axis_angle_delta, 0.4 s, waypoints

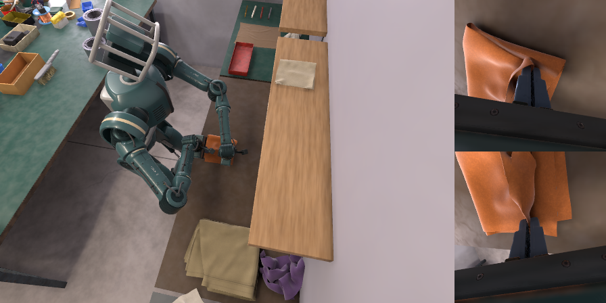R 308 -37 811, 21 39 -90, 0 -92 -39, 4. L 423 -49 798, -6 39 -92, 0 -92 -39, 2. Base. Camera 535 -707 1929, -9 52 -85, 99 17 0

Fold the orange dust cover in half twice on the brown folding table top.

right position: 0.0 0.0 0.0; gripper: 0.4
left position: 0.8 -0.1 0.0; rotation: 0.19 -0.96 -0.21 0.1; gripper: 0.3
base: 0.0 0.0 0.0
